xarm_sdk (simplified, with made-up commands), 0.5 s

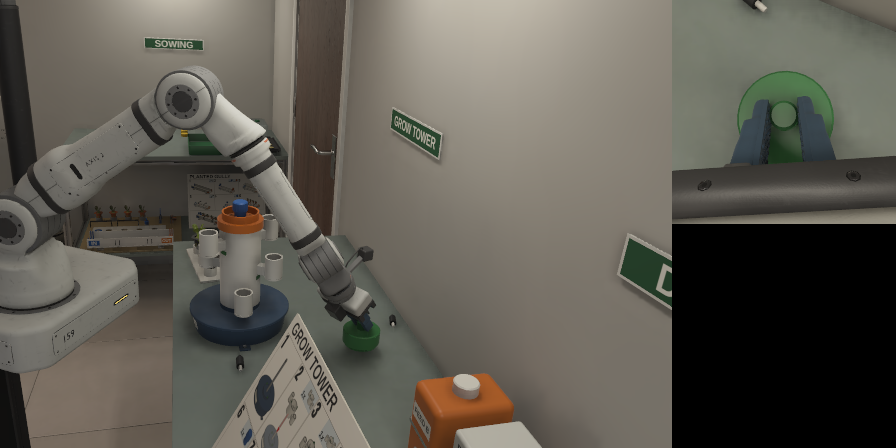R 664 257 876, 28 52 -81, 88 -47 0, 21. Base. Camera 899 -809 1509, -26 90 -36, 95 30 6
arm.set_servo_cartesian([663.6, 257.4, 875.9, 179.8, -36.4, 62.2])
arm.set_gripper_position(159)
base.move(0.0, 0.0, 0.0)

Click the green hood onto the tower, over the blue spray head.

arm.set_servo_cartesian([603.6, 251.1, 975.0, 179.8, -36.0, 67.5])
arm.set_gripper_position(79)
